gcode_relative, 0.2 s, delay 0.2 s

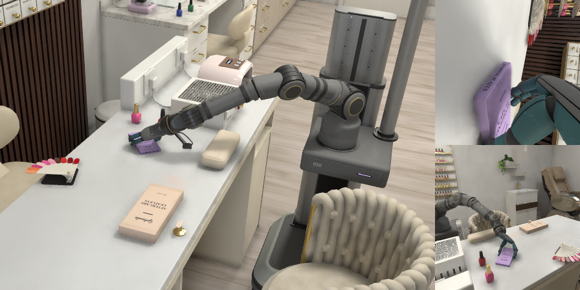R 359 -596 12, -51 -51 -70, 68 -73 4, 68, tips 12 -1 105, 17 80 106, 4 78 105. Camera 1766 65 906, -83 -24 -50, -32 95 7

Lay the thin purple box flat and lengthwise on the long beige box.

G91 G1 X1.6 Y2.1 Z0.6 A0.1 B0.5 C6.0 S48.7
M100 (index) 0.0 -1.5 0.2
M100 (middle) -0.1 -1.3 0.0
